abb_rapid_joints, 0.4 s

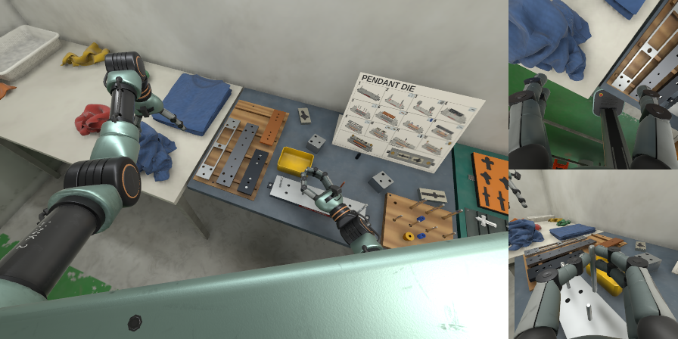R joints -24 14 88 -33 32 131, 462 -241 136, 92 38 -6, 38 -93 2, 5, tips 0 -12 145, 12 10 146, -12 10 146. L joints 51 0 48 0 -99 90, 657 237 218, 0 0 -100, 0 -100 0, 126, tips 0 75 145, 12 -74 147, -12 -74 147. Torso joints 863. Base. Camera 120 -10 807, 50 -7 -87, -14 -99 0
T_ROB_R: MoveAbsJ [-23.7,14.4,87.5,-33.0,31.6,130.8], vmax, fine, tool0;
T_ROB_R: g_MoveTo 4.6;
T_ROB_R: Set_thumb [0.0,-12.0,144.9];
T_ROB_R: Set_index [11.5,9.8,146.3];
T_ROB_R: Set_middle [-11.5,9.6,146.3];
T_ROB_L: MoveAbsJ [51.1,0.0,47.8,-0.1,-98.9,90.0], vmax, fine, tool0;
T_ROB_L: g_MoveTo 126.1;
T_ROB_L: Set_thumb [0.0,75.1,145.4];
T_ROB_L: Set_index [11.5,-74.1,146.5];
T_ROB_L: Set_middle [-11.5,-74.1,146.5];
Set_torso [862.5];
Set_base [0.0,0.0,0.0];

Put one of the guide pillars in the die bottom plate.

T_ROB_R: MoveAbsJ [-17.5,9.9,78.4,-42.9,37.5,134.4], vmax, fine, tool0;
T_ROB_R: g_MoveTo 0.0;
T_ROB_R: Set_thumb [0.0,-2.2,140.9];
T_ROB_R: Set_index [11.5,2.5,143.0];
T_ROB_R: Set_middle [-11.5,2.5,143.0];
T_ROB_L: MoveAbsJ [51.0,0.0,48.2,-0.1,-99.1,90.0], vmax, fine, tool0;
Set_base [0.0,-0.1,0.0];
